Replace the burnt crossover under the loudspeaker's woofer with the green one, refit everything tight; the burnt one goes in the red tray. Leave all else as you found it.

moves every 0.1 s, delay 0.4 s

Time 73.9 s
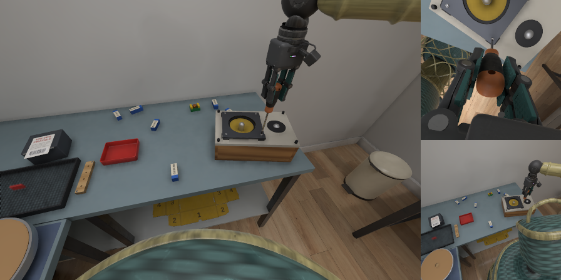C546 R550566364500600500598500520031e648508295 E503546

R500499500500553499500e489479489
R500499499500552499500
R500500500500549500500e488480490
R499503500501531500500
R499506500
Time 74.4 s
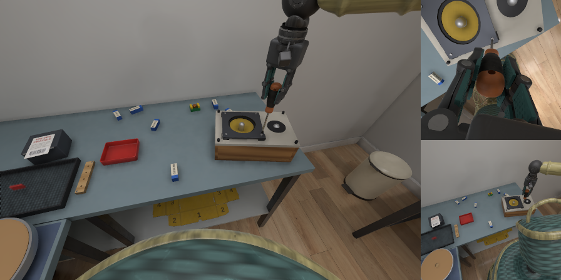C546 R550566364500600500570500429031e644498290 E503546

R500506500500501500500
R500503500500500500500
hold
hold
R500503500500478500500e507513507
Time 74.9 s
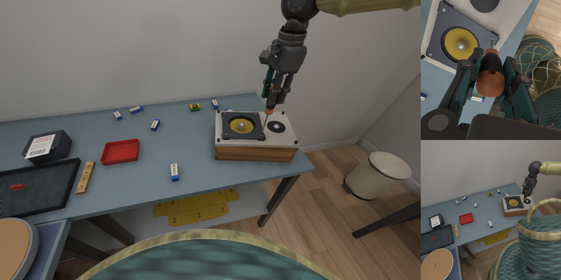C546 R550567364500600500521500402031e639491286 E503546

R500503500500456500500
R500503501499448500500e514524513
R500503500500447500500
R500503500500447501500e513524512
R500503500500447501500
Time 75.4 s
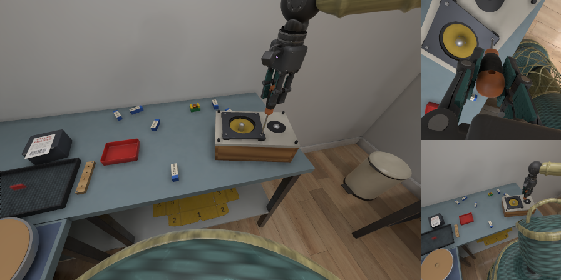C546 R550567364500600501541500409031e640492287 E503546

R500503500499447501500e510522511
R499503500500447501500
R500503500500446501500e508522510
R500503500500447501500
R500503500500447501500e507521509
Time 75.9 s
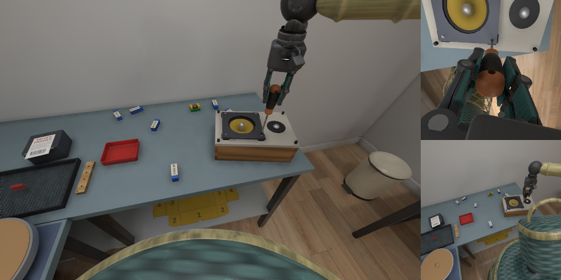C546 R550567364500600500598500482031e646503293 E503546

R500503500500447501500
R500503500500447501500e506519509
R500503500500446501500
R500503500499446500500e504518509
R500503500499447500500
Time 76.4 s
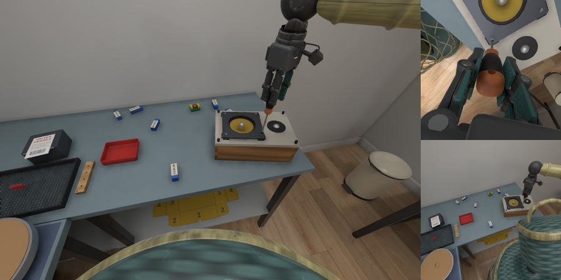C546 R550567364500600500563500578031e650514298 E503546

R500503501500447501500e504518508
R500503500500447501500
R500503500500447501500e503517508
R500503501500447500500
R500503501499447500500e501516508
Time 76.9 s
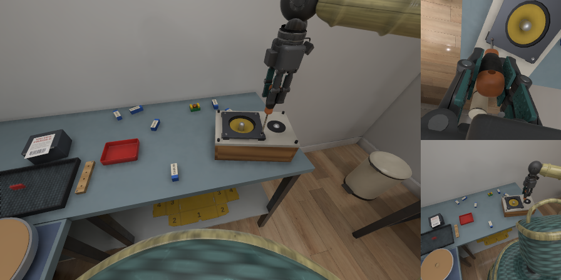C546 R550567364500600500470500595031e652522302 E503546

R500503501500447500500
R499503500500447500500e501514507
R499503500500447500500
R500503501500446500500e501515507
R500502501500450501500
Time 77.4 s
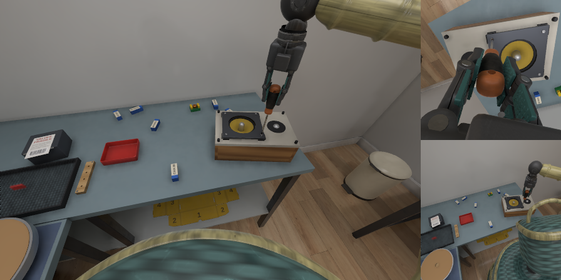C546 R550567365500600500407500538031e653528305 E503546

R500498500500468501500
R497493500500489500500
R480488500500505500500e486491512
R461488501500514500500e474484522
R450493503500518499500e466480527
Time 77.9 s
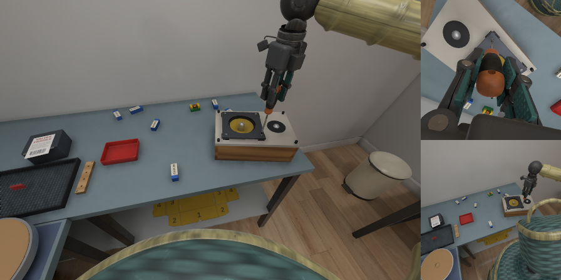C546 R550567364500600500415500447031e653535308 E503546

R447497503500519499500e462480527
R446499502501518500500e461481525
R450500502501521501500e463481521
R468500501500533501500e477482509
R489499500500546500500e491481496
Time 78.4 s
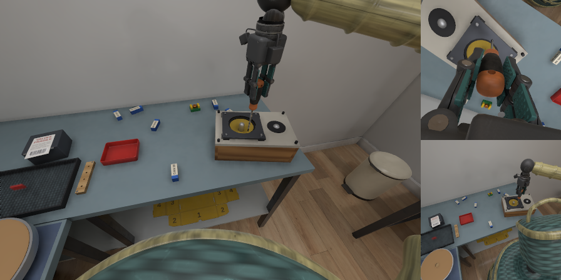C546 R533563365501600500406501465031e643529316 E503546

R501499499501553500500e499481489
R502499499501554500500
R499499500500554500500e498479488
R499499500500554500500
R500500500500553499500e495479488
